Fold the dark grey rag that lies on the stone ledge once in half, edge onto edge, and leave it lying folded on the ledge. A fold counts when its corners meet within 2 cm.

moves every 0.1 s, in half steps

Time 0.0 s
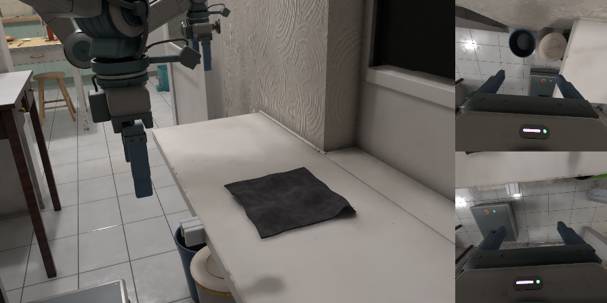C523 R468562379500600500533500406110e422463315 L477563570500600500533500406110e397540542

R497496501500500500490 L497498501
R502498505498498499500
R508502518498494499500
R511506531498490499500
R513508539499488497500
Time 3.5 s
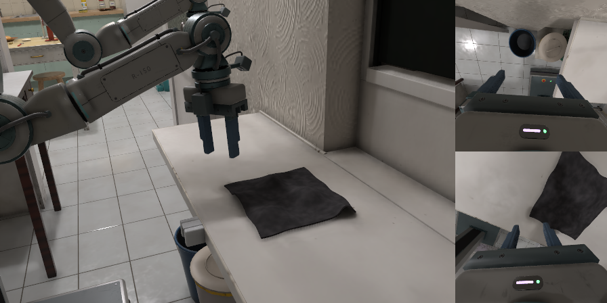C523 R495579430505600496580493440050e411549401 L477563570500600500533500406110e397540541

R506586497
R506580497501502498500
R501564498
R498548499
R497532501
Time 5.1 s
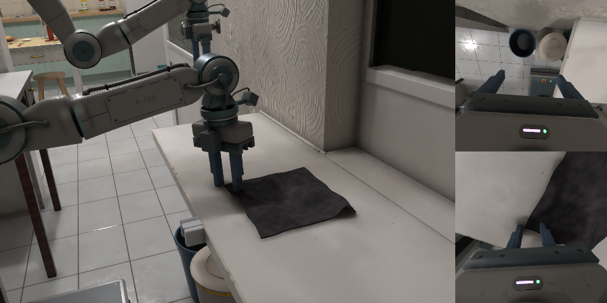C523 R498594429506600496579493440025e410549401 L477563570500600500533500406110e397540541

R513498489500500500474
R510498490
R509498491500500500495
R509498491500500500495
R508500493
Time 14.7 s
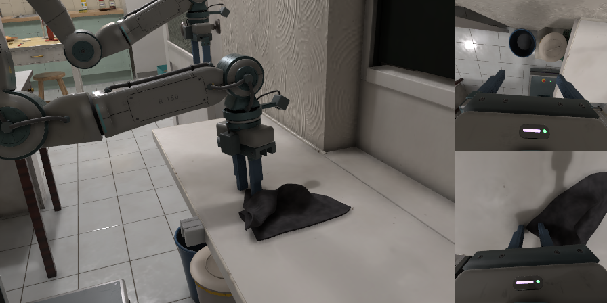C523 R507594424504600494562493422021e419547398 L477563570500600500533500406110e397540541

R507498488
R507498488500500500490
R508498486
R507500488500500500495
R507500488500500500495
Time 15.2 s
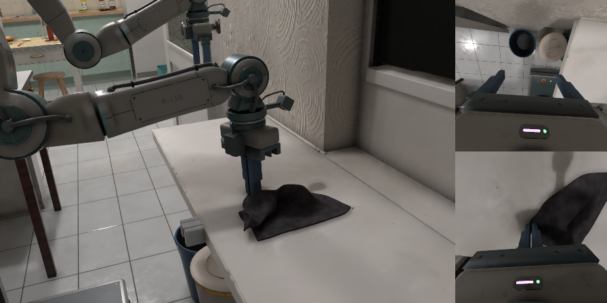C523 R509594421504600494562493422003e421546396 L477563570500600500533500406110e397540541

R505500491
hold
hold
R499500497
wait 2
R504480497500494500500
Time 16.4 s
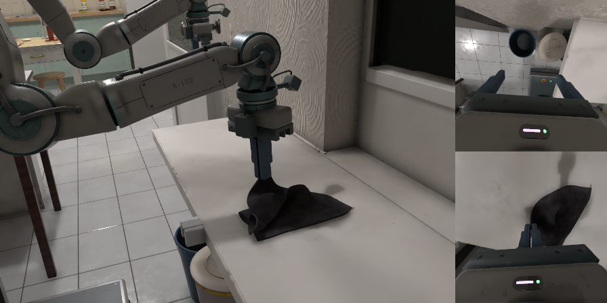C523 R515583419504600496572495431002e428543393 L477562570500600500533500406110e397540541

R588442473503462504500
R598468467503460504500
R593494464503464504500
R579512468503470504500
R555518475502478501500
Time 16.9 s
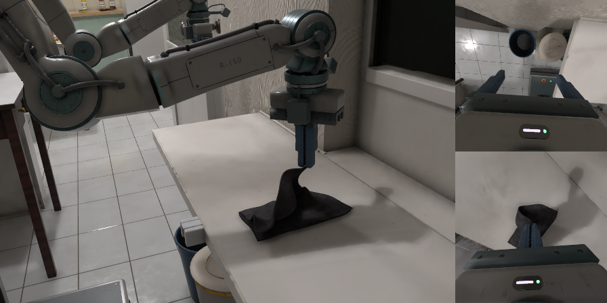C523 R533578412501600499588499453002e445534392 L477563570500600500533500406110e397540541

R536516483500484500500
R516510491
hold
hold
hold
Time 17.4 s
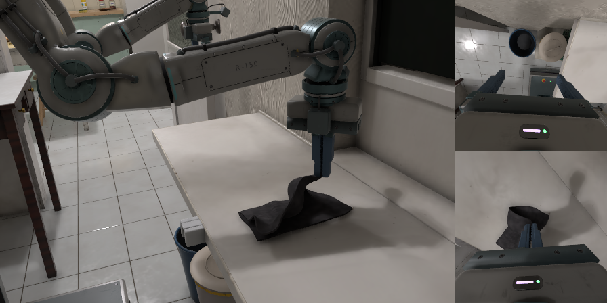C523 R538580410501600499591499459002e449532392 L477563570500600500533500406110e397540541

R520516493500494500500
R538536484502488501500
R542550482502484501500
R531554485502484501500
R515546492
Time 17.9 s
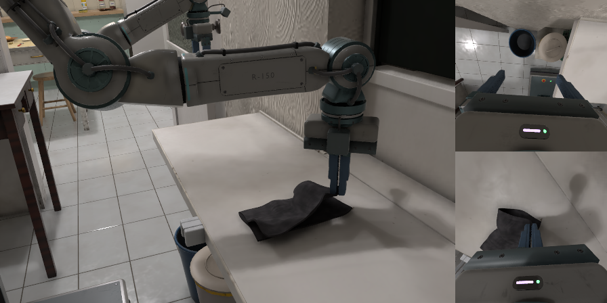C523 R545589407500600500594500467002e454529395 L477563570500600500533500406110e397540541

R505534496500494500511
R504518497
R506508497501500498525
R512500495
R515498494500500500512
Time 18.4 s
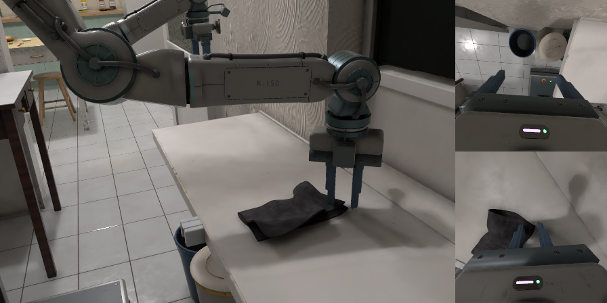C523 R547593406500600500595500468037e456527396 L477563570500600500533500406110e397540541

R516496495
R516496495
hold
hold
hold
hold
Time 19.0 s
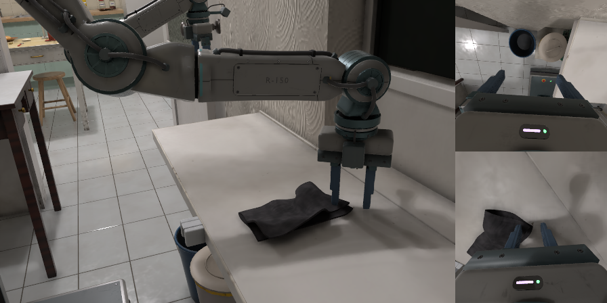C523 R549593405499600500595501468040e460525397 L477563570500600500533500406110e397540541

R497474501499504497503
R496452500501508498514
R491432495502518496500
R485424490504530497527
R476420482506538497500
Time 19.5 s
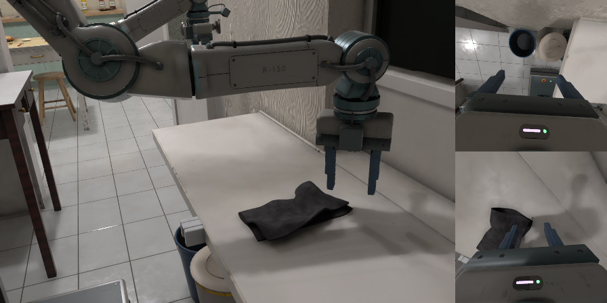C523 R549584404501600501592499460065e457526394 L477563570500600500533500406110e397540541

R464422474506542497513
R453426465506542497500
R443432458506542497509
R440440456506540497500
R442450457505534498503
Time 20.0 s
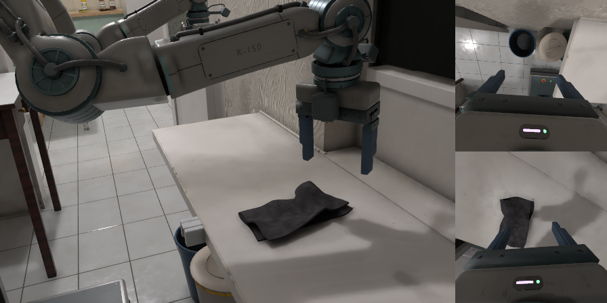C523 R539569397505600504575499434087e448528378 L477563570500600500533500406110e397540541

R453462465504526497500
R465474476503518499500
R479486489
R489492496
hold
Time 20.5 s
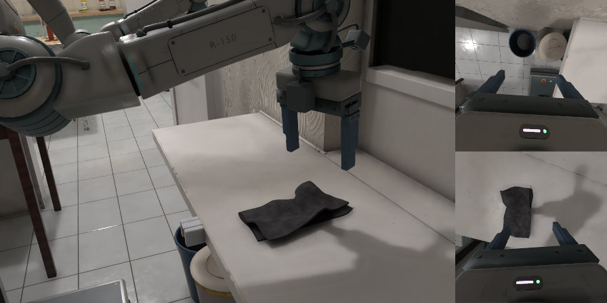C523 R533564392507600506566500425090e443527368 L477563570500600500533500406110e397540541

hold
hold
R488506493502514501495
R479516489501530503490
R472522485503540504500
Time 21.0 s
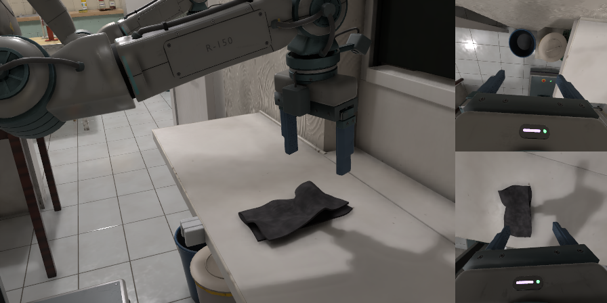C523 R531566391506600506558501419086e441526366 L477563570500600500533500406110e397540541

R469524486503544504485
R469524486503544504500
R469524486502544505495
R469524486502544505500
R467524485502546505495
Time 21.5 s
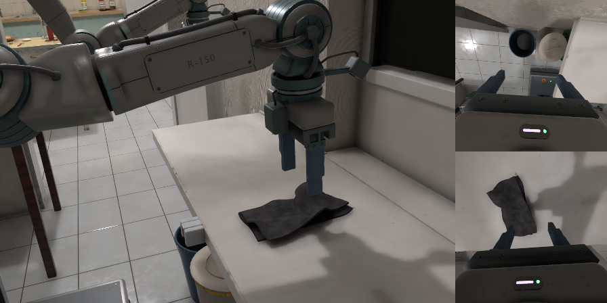C523 R525572388504600506530504405065e436527362 L477563570500600500533500406110e397540541

R467524485503546504500
R467524485503546504495
R469524486503544504500
R469524486503544504495
R469524486503544504500
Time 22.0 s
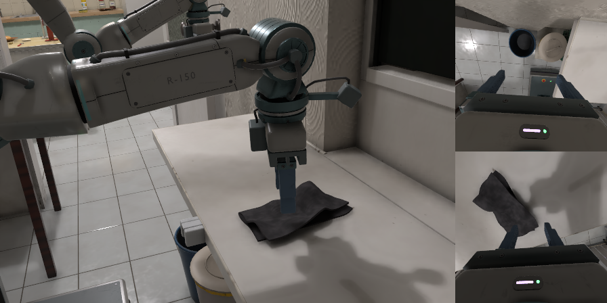C523 R519578385504600506497506400055e430527358 L477563570500600500533500406110e397540541

R469524486502544505496
R471522486503540504500
R474518488503534504500
R480512491501526503500
R487508495501518503500
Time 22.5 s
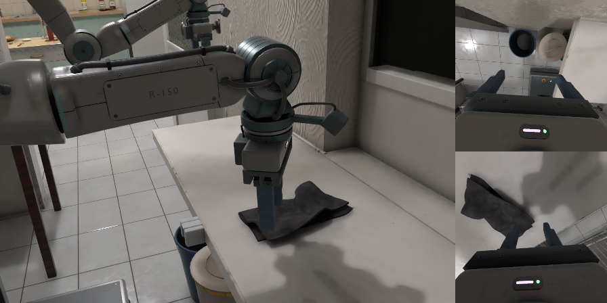C523 R514582382502600507471507404051e425527354 L477562570500600500533500406110e397540541

R492502498
R496500500500504500500
hold
hold
R496522500503500499491
R493544501506500497500
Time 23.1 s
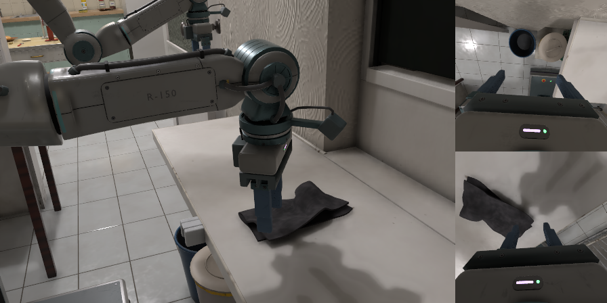C523 R513584382502600507468507405051e425527354 L477563570500600500533500406110e397540541

R493554501
R495544502
R497528501
R497516501
R499508502500500500500
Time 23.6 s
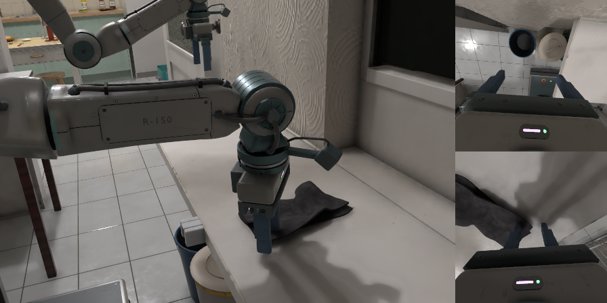C523 R513593382504599510469510406042e423529356 L477563570500600500533500406110e397540541

R497502501
hold
hold
hold
R499496506500500500488
R502496513500500500478
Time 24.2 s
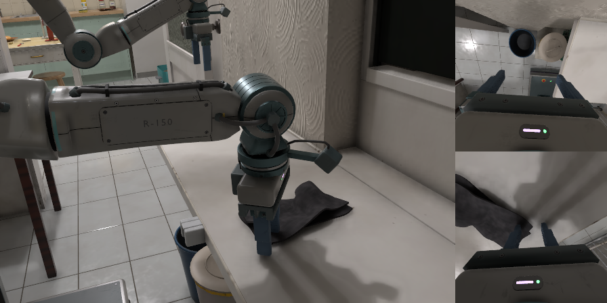C523 R513593382503599510469510406042e423529357 L477563570500600500533500406110e397540541

R503494515
R503496515500500500468
R503494515
R503496515500500500494
R501496514500500500495
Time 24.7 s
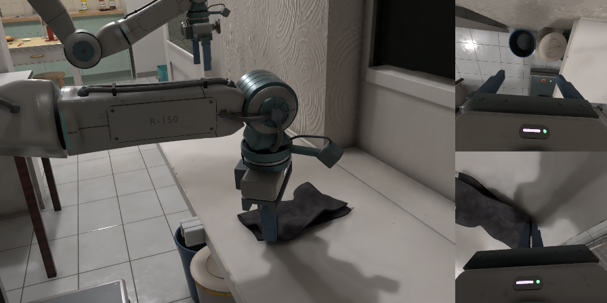C523 R514593385503599510469510406003e424531359 L477563570500600500533500406110e397540541

R500496512
hold
hold
hold
hold
R493478508498500499500
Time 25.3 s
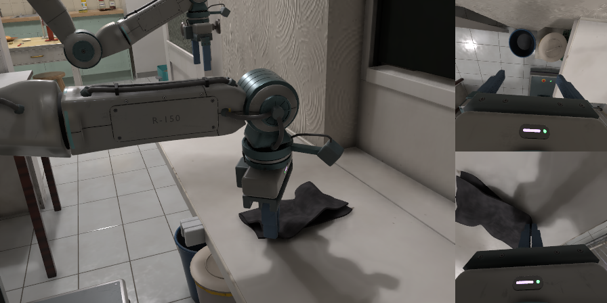C523 R514593386503599510468510406003e424531360 L477563570500600500533500406110e397540541

R486458517496500500500
R473444533493500501500
R462446545492500502500
R465464535492500502500
R477484517491500504500
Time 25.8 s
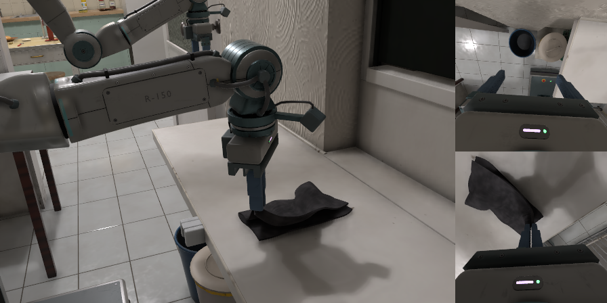C523 R509584393502600505469505405003e422532361 L477563570500600500533500406110e397540541

R490502497
R499510490495500502500
R501508489497500501500
hold
hold
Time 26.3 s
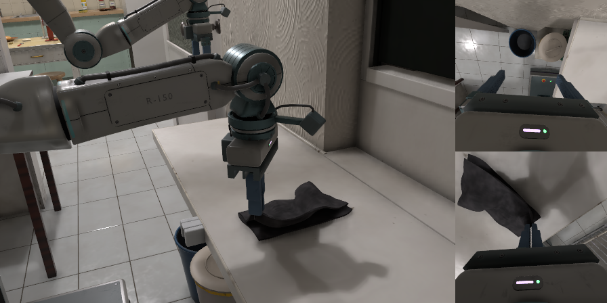C523 R509586391501600502468502405003e422533362 L477563570500600500533500406110e397540541

hold
hold
R498516499497500501500
R496534495
R495540497497500501500
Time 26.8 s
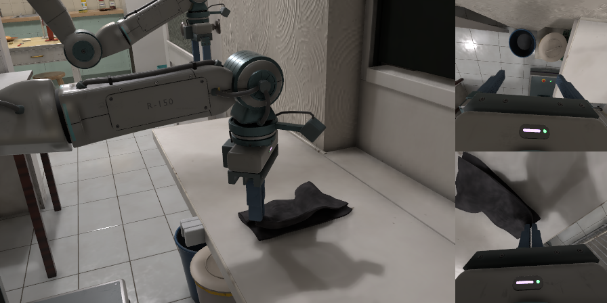C523 R509589391500600501468501405003e422534363 L477563570500600500533500406110e397540541

R496532498497500501500
hold
R497506501
hold
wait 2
R496498495500500500511
